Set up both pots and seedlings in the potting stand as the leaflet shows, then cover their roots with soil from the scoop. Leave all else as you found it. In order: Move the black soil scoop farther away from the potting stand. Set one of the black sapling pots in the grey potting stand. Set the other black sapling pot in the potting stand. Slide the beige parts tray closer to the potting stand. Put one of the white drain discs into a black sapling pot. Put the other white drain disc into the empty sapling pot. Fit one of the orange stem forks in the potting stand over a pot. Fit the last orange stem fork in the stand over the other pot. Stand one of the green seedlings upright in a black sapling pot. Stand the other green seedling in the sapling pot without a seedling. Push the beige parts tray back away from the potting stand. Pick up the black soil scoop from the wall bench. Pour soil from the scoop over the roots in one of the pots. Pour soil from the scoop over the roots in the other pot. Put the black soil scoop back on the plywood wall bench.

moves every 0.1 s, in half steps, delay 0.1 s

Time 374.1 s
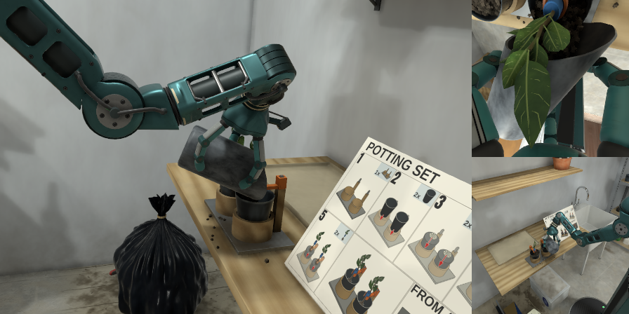C519 R501576459468594508493506400102t500426650i547527653m456525653e456539419

hold
hold
hold
hold
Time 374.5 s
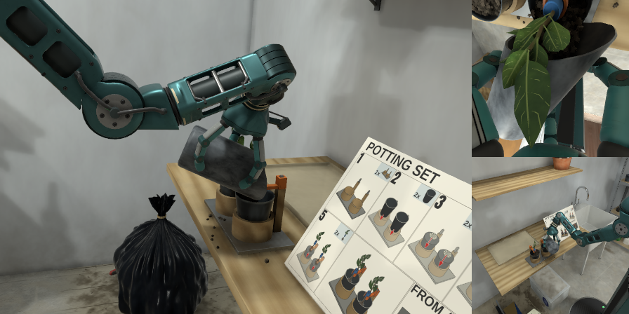C519 R501576459468594508493506400102t500426650i547527653m456525653e456539419

hold
hold
hold
hold
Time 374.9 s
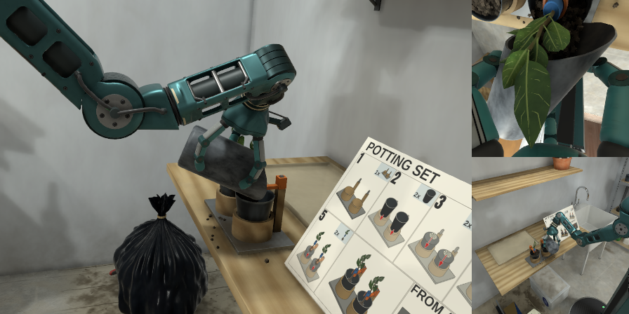C519 R501576459468594508493506400102t500426650i547527653m456525653e456539419

hold
hold
hold
hold
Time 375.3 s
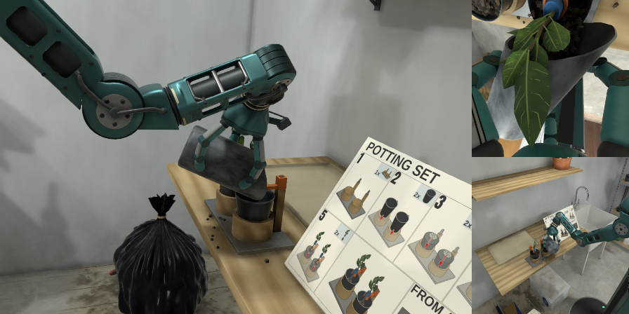C519 R501576459468594508493506400102t500426650i547527653m456525653e456539419

hold
hold
hold
hold
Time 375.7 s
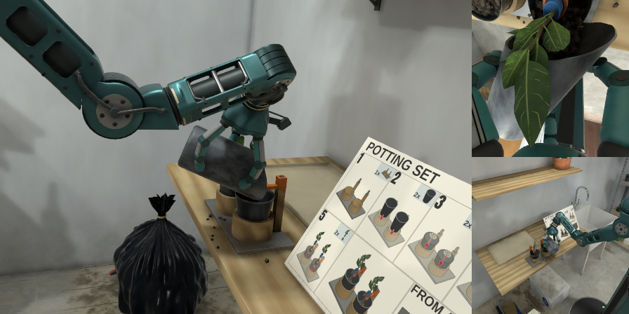C519 R501576459468594508493506400102t500426650i547527653m456525653e456539419

hold
hold
hold
hold
